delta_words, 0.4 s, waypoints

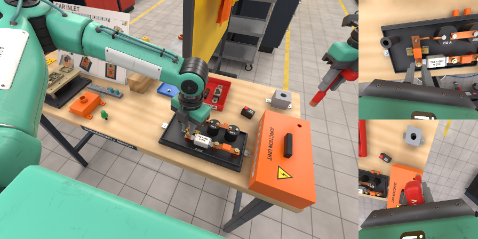R 430 326 395, 0 100 0, 100 0 5, 21. L 30 464 346, -1 100 0, 77 1 -63, 18. Base. Camera 541, 0 77 64, 100 0 0

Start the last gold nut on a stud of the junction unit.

R up 1 close 21 L left 17 up 39 away 57 ccw 38 B500500500
